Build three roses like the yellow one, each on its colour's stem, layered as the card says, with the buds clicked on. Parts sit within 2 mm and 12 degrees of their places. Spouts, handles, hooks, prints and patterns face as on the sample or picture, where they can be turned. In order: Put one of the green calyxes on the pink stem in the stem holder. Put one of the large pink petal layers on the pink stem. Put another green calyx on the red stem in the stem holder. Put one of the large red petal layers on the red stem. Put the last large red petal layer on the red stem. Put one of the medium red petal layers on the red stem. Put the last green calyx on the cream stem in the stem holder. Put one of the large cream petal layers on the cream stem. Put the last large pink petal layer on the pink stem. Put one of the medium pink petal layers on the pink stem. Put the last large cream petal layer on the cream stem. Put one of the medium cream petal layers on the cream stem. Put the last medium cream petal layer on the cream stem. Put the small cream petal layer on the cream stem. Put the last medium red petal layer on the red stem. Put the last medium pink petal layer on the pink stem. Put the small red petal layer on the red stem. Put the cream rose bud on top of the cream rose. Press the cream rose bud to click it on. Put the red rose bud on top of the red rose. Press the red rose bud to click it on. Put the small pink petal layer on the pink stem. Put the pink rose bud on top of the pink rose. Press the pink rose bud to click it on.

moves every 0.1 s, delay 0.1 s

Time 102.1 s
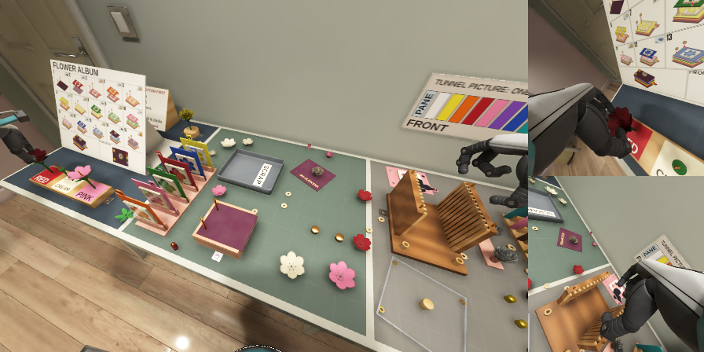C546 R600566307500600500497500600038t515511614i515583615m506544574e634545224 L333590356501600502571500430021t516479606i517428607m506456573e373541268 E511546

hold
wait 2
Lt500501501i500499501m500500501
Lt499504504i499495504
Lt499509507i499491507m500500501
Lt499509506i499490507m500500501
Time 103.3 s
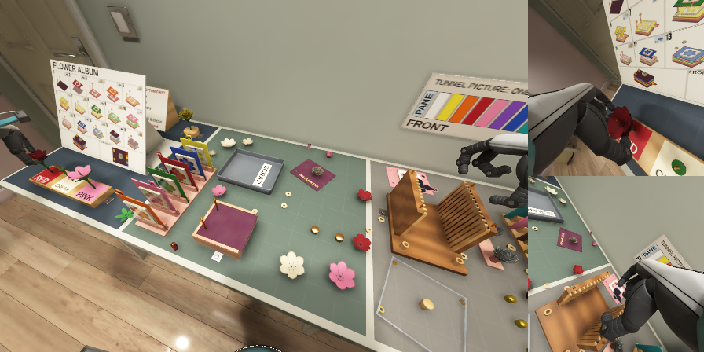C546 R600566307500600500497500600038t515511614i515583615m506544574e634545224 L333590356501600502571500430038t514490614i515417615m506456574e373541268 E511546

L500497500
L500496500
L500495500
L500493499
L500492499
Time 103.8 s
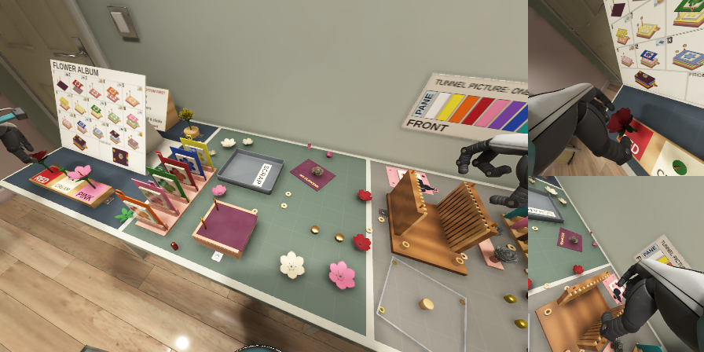C546 R600566307500600500497500600038t515511614i515583615m506544574e634545224 L333588356501600502571500430038t515490614i515417615m506456574e373541268 E511546

L500491500
L500489501
L504487500500501500500
L512486498500502500500
L525486496500505500500
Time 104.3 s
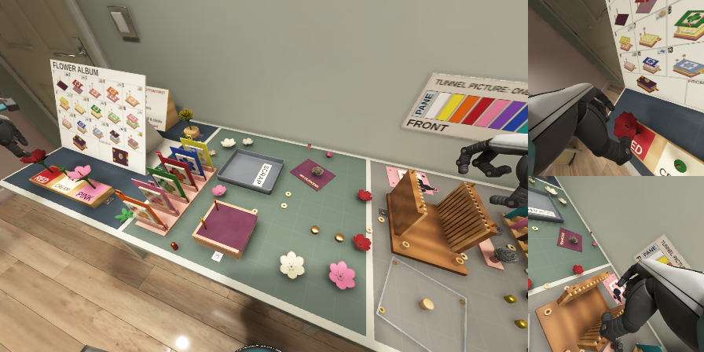C546 R600566307500600500497500600038t515511614i515583615m506544574e634545224 L334582355501600502571501429038t515490614i515417615m506456574e372540268 E511546

L541487494500508500500
L551488492500510500500
L554490491499511500500
L554491491499511499500
L554491492499511499500
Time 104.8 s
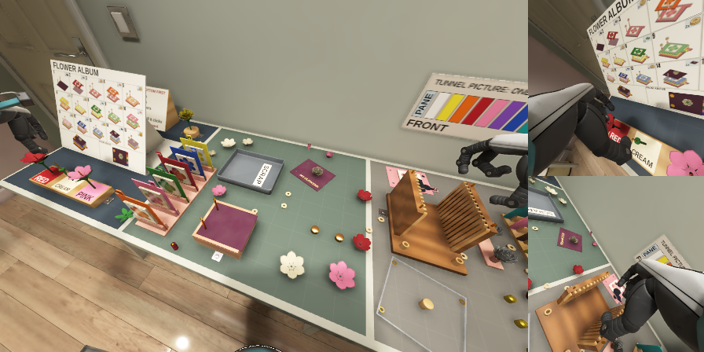C546 R600566307500600500497500600038t515511614i515583615m506544574e634545224 L358576352501600502558501419038t515490614i515417615m506456574e369538259 E511546

L555491491499511499500
L555492491499511499500
L555492490499511499500
L555492490499511499500
L554492490499511499500
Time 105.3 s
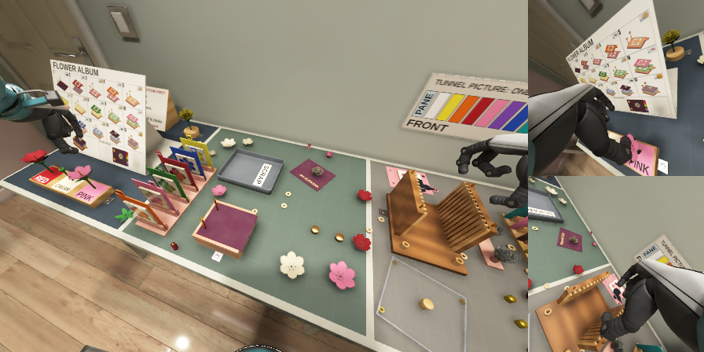C546 R600566307500600500497500600038t515511614i515583615m506544574e634545224 L387571347501600501541500409038t515490614i515417615m506456574e369537257 E511546

L554493490499511500500
L554493490499511500500
L554493489499511499500e506498519
L554493488499511499500e508496521
L554493488499510500500e511495525
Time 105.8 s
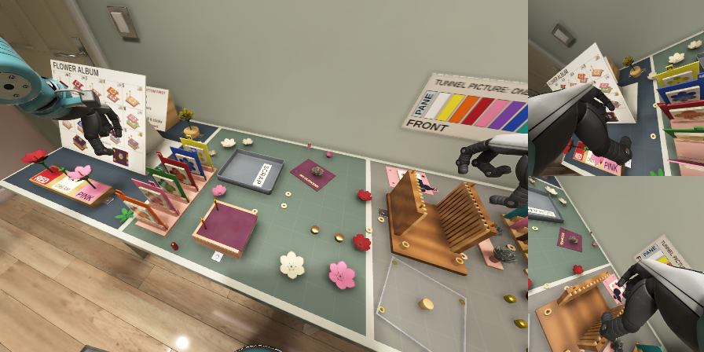C546 R600566307500600500497500600038t515511614i515583615m506544574e634545224 L416568341502600499522499402038t515490614i515417615m506456574e371538264 E511546

L554496488499510500500
L554498488499511499500
L554500487499511499500
L554502487500511500500
L554505487500511500500e525497532
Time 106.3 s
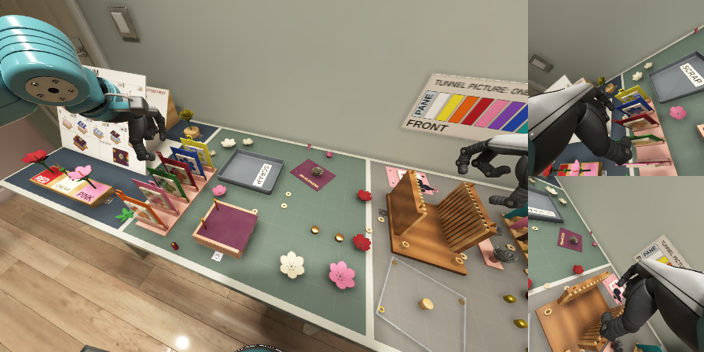C546 R600567307500600500497500600038t515511614i515583615m506544574e634545224 L444566334501600498503498400038t515490614i515417615m506456574e379536279 E511546

L553507487499511500500e526496531
L553509487499511500500e529498531
L553512486499511500500e534501531
L552514486500511500500e536503529
L551514486500510499500e538504526
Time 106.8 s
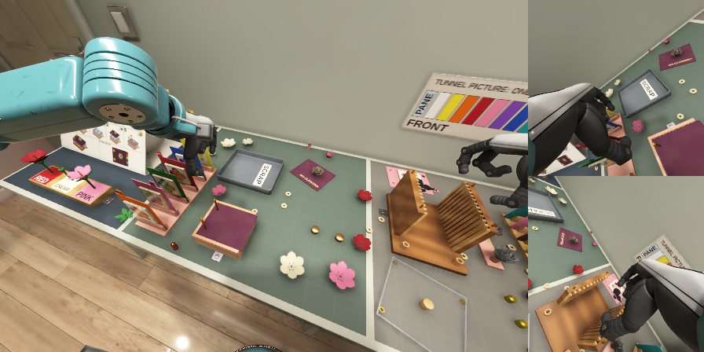C546 R600566307500600500497500600038t515511614i515583615m506544574e634545224 L473571327500600497483497402038t515490614i515417615m506456574e394535296 E511546

L551514485499510499500e541505524
L552514485499511500500e544505522
L552515485500511500500e545506519
L551515485500510500500e545507516
L551515485500510500500e547508512
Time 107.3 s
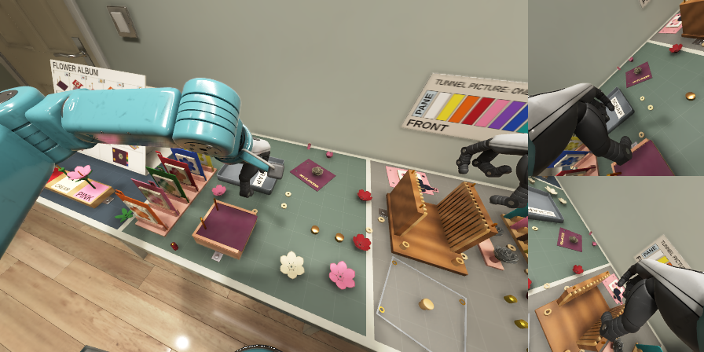C546 R600566307500600500497500600038t515511614i515583615m506544574e634545224 L500579319499600496464496407038t515490614i515417615m506456574e417537308 E511546

L551515484500511499500e547508508
L551515483500511499500e546508505
L550516484500510500500e545508503
L551516484500510500500e546508499
L550516483500510500500e545509496
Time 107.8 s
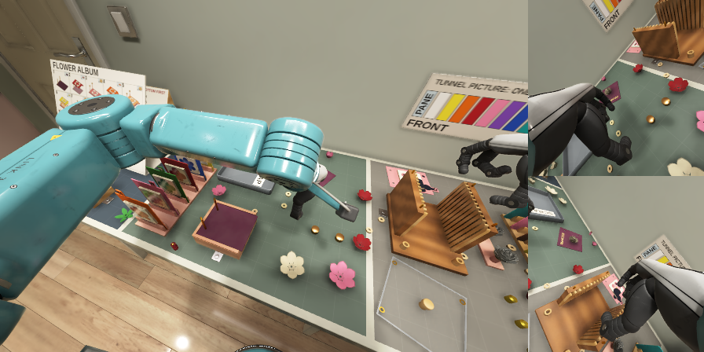C546 R600566307500600499497501600038t515511614i515583615m506544574e634545224 L527587310497600496447495415038t515490614i515417615m506456574e442541312 E511546

L550516483500511500500e544509493
L550517483500511499500e543509490
L546516484500510499500
L538516486500508499500
L527515491500505500500
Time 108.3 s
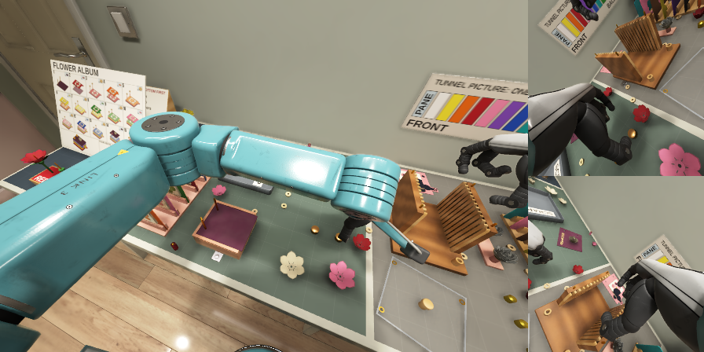C546 R600566307500600500497500600038t515511614i515583615m506544574e634545224 L553596301496600496432495427038t515490614i515417615m506456574e466546308 E511546

L517514495500503500500
L509510497500502499500
hold
L500501500
hold
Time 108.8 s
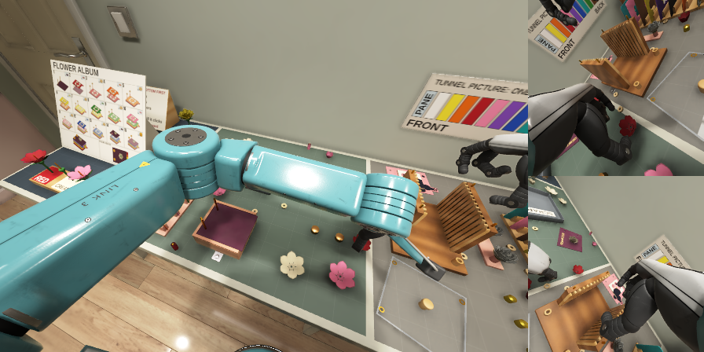C546 R600566307500600500497500600038t515511614i515583615m506544574e634545224 L559601299496600496429495430038t515490614i515417615m506456574e473550305 E511546

hold
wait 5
L500508499t501495493i501504493
L499516499e500513498
L499518499t501495494i501504494e500520497
L500516500t500499500i500501500e500517497
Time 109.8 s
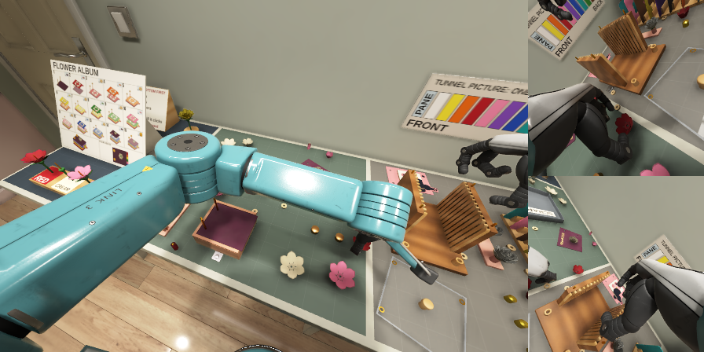C546 R600566307500600500497500600038t515511614i515583615m506544574e634545224 L559606299496600496429495430031t516485608i516422609m506456574e473554304 E511546

L500513500t500498500i500502499m500500497e500510497
L500509500500500500500t500499500i500501500m500500499e500505498
Lt500498499i500502499m500500498
Lt500498498i500502499m500500498
L500500500t500500499i500499500m500500502
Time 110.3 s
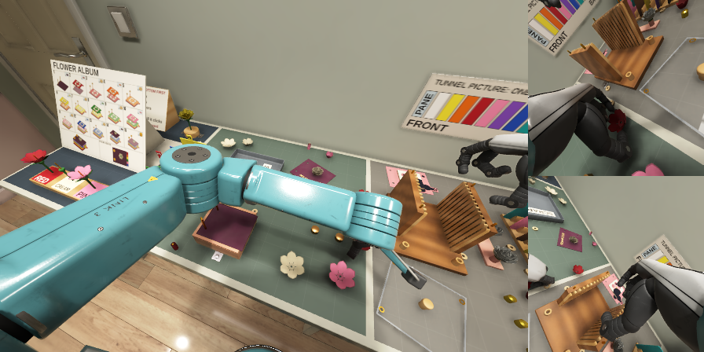C546 R600566307500600500497500600038t515511614i515583615m506544574e634545224 L559610299496600496429495430028t516483608i516423608m506456572e472557303 E511546

Li500499499
hold
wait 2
Lt501494499i500505500
hold
hold
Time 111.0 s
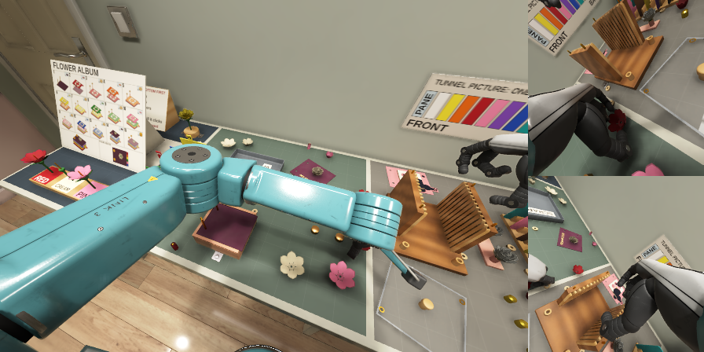C546 R600566307500600500497500600038t515511614i515583615m506544574e634545224 L559610299496600496429495430023t516479606i516426607m506456574e472557303 E511546

Li500504501
Li500504500
Lt500503500i500501500
Lt500502500i500501499m500500498
Lt500501500m500500497
L500498500t500498500i500503500
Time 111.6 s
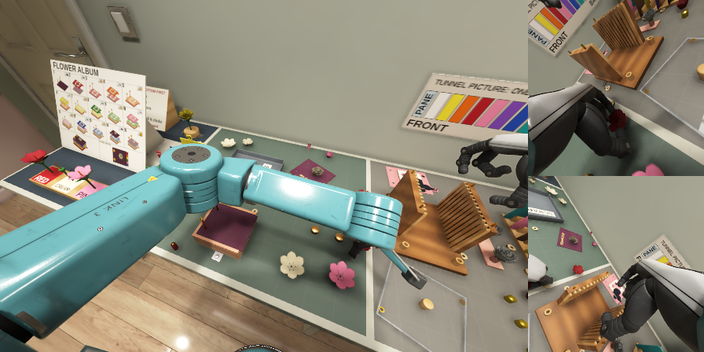C546 R600566307500600500497500600038t515511614i515583615m506544574e634545224 L559610299496600496429495430021t517479606i517429607m506456574e472557303 E511546

L500495500m500500497
L500491500i500502500m500500497
L500488500t500498499i500502499m500500497
L497486501500499500500t500497499
L490484503500498500500
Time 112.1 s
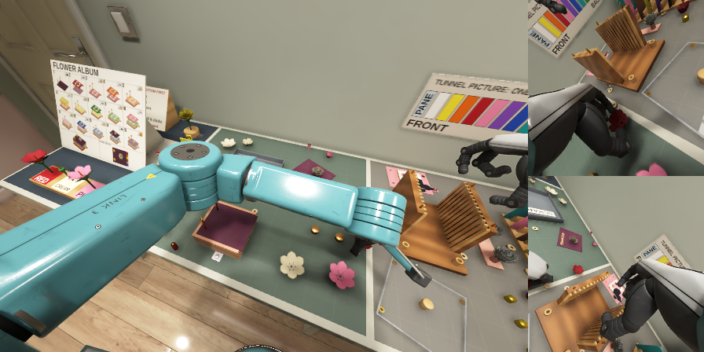C546 R600566307500600500497500600038t515511614i515583615m506544574e634545224 L559606299496600496429495430019t517478606i517430608m506456569e472556304 E511546

L478481508500496500500t500498500
L464479513500495501500
L454479517499493501500e460488515
L451479518500492500500e456487513
L450480517500492500500e455489509
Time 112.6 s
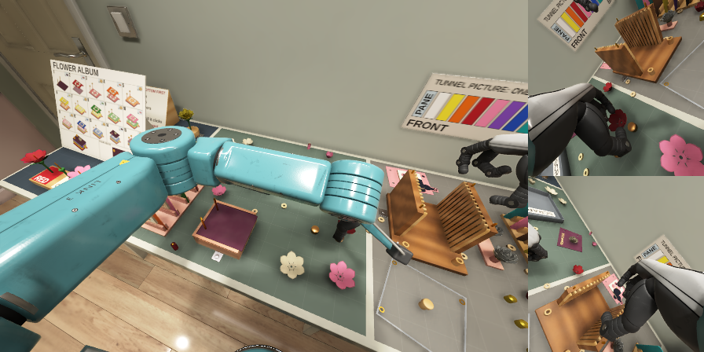C546 R600566307500600500497500600038t515511614i515583615m506544574e634545224 L545596304497600496435495424019t517477607i517430607m506456568e460551309 E511546

L450481517500492501500e454490506
L449481517499492501500e454490503
L449481517499492501500e453490500
L449481517500492501500e453489497
L450482516500492500500e453490493
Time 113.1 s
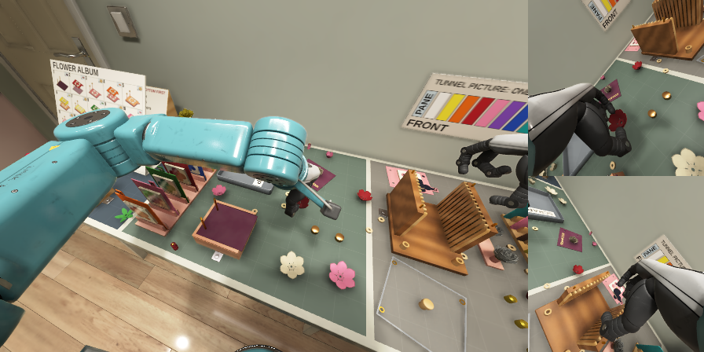C546 R600566307500600500497500600038t515511614i515583615m506544574e634545224 L518586313497600495447495415018t517477607i517431607m506456568e435546312 E511546

L450482516500492500500e453490489
L449482516500492501500
L449482515500492501500
L449483515499492501500
L449483515500492501500
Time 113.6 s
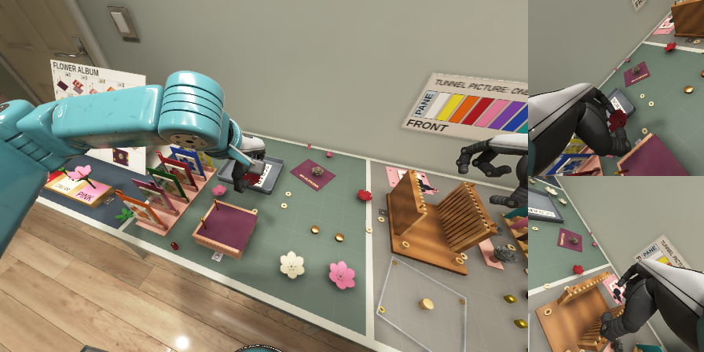C546 R600566307500600500497500600038t515511614i515583615m506544574e634545224 L491576321498600495460495409018t517477607i517431607m506456568e410541306 E511546

L449483514500492500500
L449483514500492500500
L448483515500492501500e466493471
L448484514500492501500e468492469
L448485514500492500500t500498499i500503500
